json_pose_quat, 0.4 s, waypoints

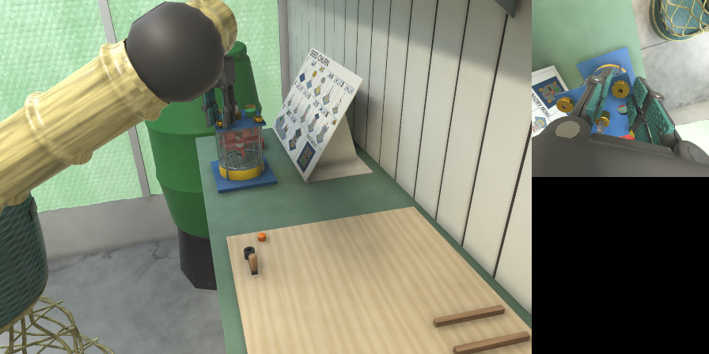R 650 90 193, 0 0 -100, -75 66 0, 32. Base. Camera 445 -900 555, 26 84 -47, 94 -33 -6
{"arm": {"position": [0.650, 0.090, 0.193], "rotation": [0.002, 0.415, -0.910, -0.001], "gripper": 0.032}, "base": [0.000, 0.000, 0.000]}

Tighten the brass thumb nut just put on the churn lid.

{"arm": {"position": [0.649, 0.090, 0.194], "rotation": [0.001, 0.440, -0.898, -0.002], "gripper": 0.017}}
